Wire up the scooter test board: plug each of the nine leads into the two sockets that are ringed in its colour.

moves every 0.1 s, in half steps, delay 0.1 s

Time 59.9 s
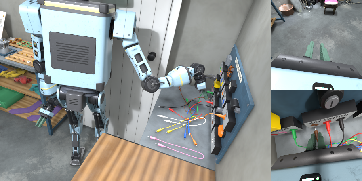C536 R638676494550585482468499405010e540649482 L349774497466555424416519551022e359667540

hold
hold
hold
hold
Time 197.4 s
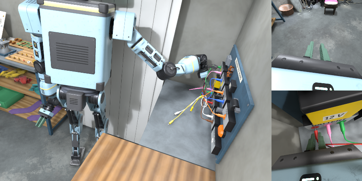C536 R653677531550585482469498405010e563634497 L349774497466555424416519551022e361667539

R510502498500502497500
R514502495
R514502495
R515502494
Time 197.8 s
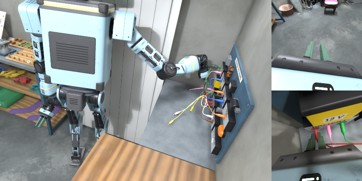C536 R654677531550585482468499405010e563633498 L349774497466555424416519551022e361667539

R517502493
R520502493
R524502493
R526502492
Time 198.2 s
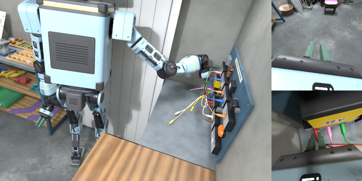C536 R655677531549585482468499405010e564632499 L348774497466555424416519551022e361667539

R526502492499500498500
R531502488
R504506499500500497500
hold
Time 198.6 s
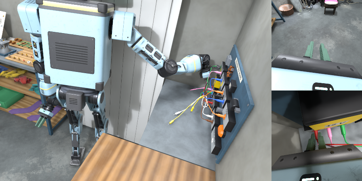C536 R656677531546587483468498405010e565632500 L348775497466555424416520551022e361667539

hold
hold
hold
R502504499
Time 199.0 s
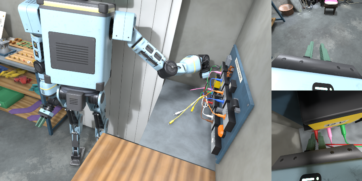C536 R656677531548586483468499405010e565632499 L349774497466555424416519551022e362667539

R497504500
hold
hold
R497504500498500501511
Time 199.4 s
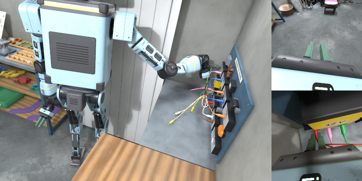C536 R656677531548586483468499405010e564633499 L349774497466555424416519551022e362667539

hold
hold
hold
R497498500
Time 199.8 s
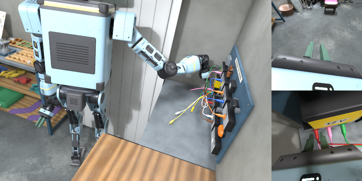C536 R655677531548586482468498405021e564633499 L349774497466555424416519551022e361667539

R490486502
R480470507
R466454511
R453446513
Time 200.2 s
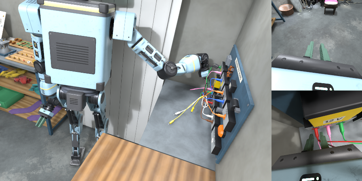C536 R652673532548586482468498405021e563633497 L349774497466555424416519551022e361667539

R440450513
R426460510e478516472
R408476501499502498500e463526462
R392490486e448534451
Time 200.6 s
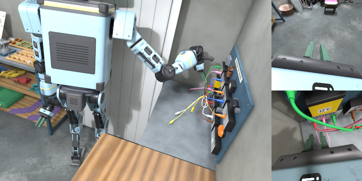C536 R638662534549586483468499405021e558637490 L349774497466555424416519551022e361667539

R386508460502500506500
R390522438505500518515
R400534421510500532500e426528444
R413540412516504543500e440500429
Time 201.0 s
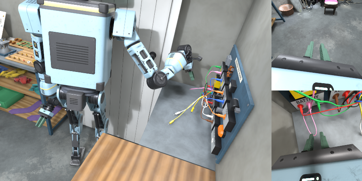C536 R614664524542590485468499405035e542645478 L349774497466555424416519551022e361667539

R421540406518518546500e456470416
R430536405519536541500e461454413 Le505500497
R443530408514554527500e455456422
R449526411508568514500e449460431
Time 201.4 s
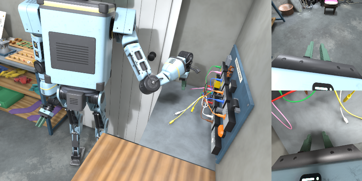C536 R598672504512599493451499413036e532637460 L349774497466555424416519551022e362667539

R456520416498574501500e446474448
R460518418491576494500e447476456
R463518421484576492500e453488472
R465518419477574492500e460504489
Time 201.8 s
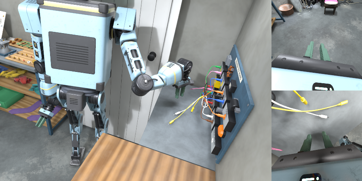C536 R588676485506599485412498453036e521632450 L349774497466555424416519551022e362667539

R466518417471570494500e470512499
R467520411468566496500e476510500
R468526405473556500500e475504496
R469532407478542501500
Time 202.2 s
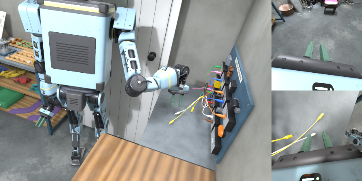C536 R581681467497593463400498503036e515634450 L349774497466555424416519551022e361667539

R475530427487522502500
R484524453
R495514479
R498504494500500500500
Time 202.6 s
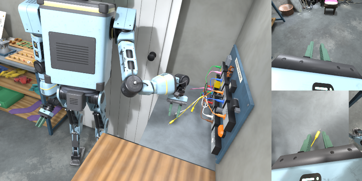C536 R576687453490590457402498517036e510634449 L349774497466555424416519551022e362667539

R501500502
R501500502
hold
hold
R503514500499504498500
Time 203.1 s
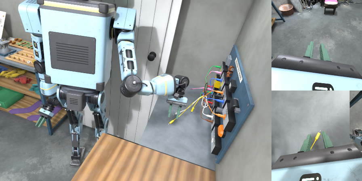C536 R576687453490590457402498518036e510634449 L349774497466555424416519551022e362667539

R504530502500506497500
R503538505502504499500
R503540505
R502532503500502500500
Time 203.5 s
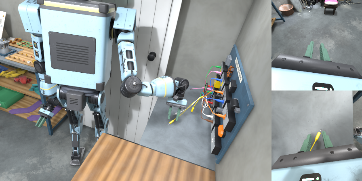C536 R577693453490590457402498520036e511637451 L349774497466555424416519551022e362667539

R501522502
R501512502
hold
hold
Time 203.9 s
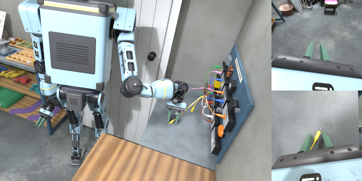C536 R577697454489590457402498521036e511639452 L349774497466555424416519551022e362667539

R499498498500500500464
hold
R500500500
hold
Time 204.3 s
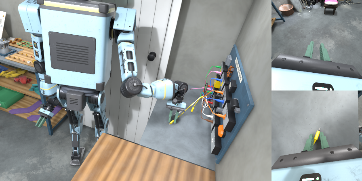C536 R577697454489590457402498521011e511638452 L349774497466555424416519551022e362667539

R500502500
hold
hold
hold
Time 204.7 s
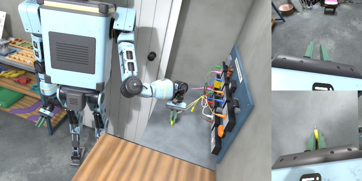C536 R577697454489590457402498521010e511638452 L349774497466555424416519551022e362667539

R501482502
R503460505500498500500e506484488
R511434512500492500500e515474482
R514414517498484501500e515470480
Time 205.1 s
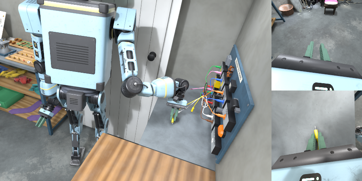C536 R578689455491590457402499519010e512635450 L349774497466555424416519551022e362667539

R516412523500468500500e515462477
R517418525500452500500
R517428525500444500500
R517436525500440500500
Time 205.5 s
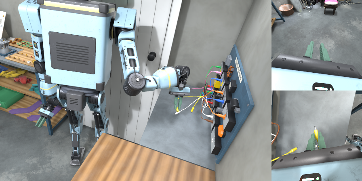C536 R582671460505590456401499486010e514626444 L349774497466555424416519551022e362667539

R517444527501438502500
R515448528501438502500
R516448530504438502500e488478486
R519450533504436502500e489502498
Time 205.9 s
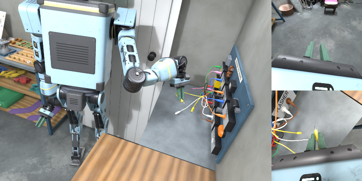C536 R585659466523591465418498442010e512618440 L349774497466555424416519551022e362667539

R519452538504438502500e498506504
R522452545502440503500e512494499
R528452556501442502500e530504508
R532452563500450500500e548504513
